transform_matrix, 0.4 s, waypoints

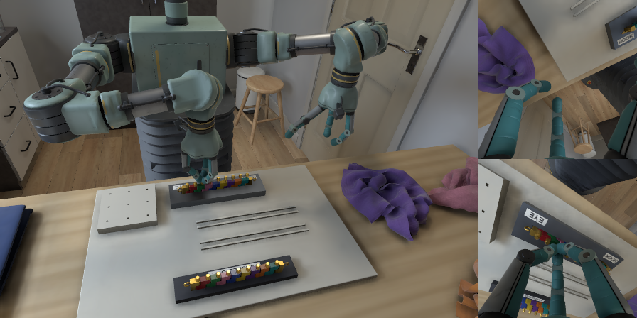R 422 5 74, 0 0 -100, 1 100 0, 0, tips 0 -6 146, 6 2 147, -5 4 146. L 426 335 162, 0 0 -100, -1 -100 0, 86, tips 0 111 126, 18 -10 146, -18 -10 147. Base. Camera 987 -84 584, -75 24 -62, 26 96 6
right matrix: -1.000 0.013 0.003 0.422 0.013 1.000 0.004 0.005 -0.003 0.004 -1.000 0.074; gripper: 0.000; thumb: 0.000 -0.006 0.146; index: 0.006 0.002 0.147; middle: -0.005 0.004 0.146
left matrix: 1.000 -0.012 0.000 0.426 -0.012 -1.000 -0.004 0.335 0.000 0.004 -1.000 0.162; gripper: 0.086; thumb: 0.000 0.111 0.126; index: 0.018 -0.010 0.146; middle: -0.018 -0.010 0.147
base: 0.000 0.000 0.000

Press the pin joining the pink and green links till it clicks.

right matrix: -1.000 0.012 -0.001 0.421 0.012 1.000 0.002 0.005 0.001 0.002 -1.000 0.068; thumb: 0.000 0.000 0.143; index: -0.002 -0.002 0.142; middle: 0.002 -0.001 0.142
left matrix: 1.000 -0.012 -0.001 0.427 -0.012 -1.000 -0.003 0.335 -0.001 0.003 -1.000 0.162; thumb: 0.000 0.113 0.125; index: 0.019 -0.010 0.147; middle: -0.019 -0.010 0.147
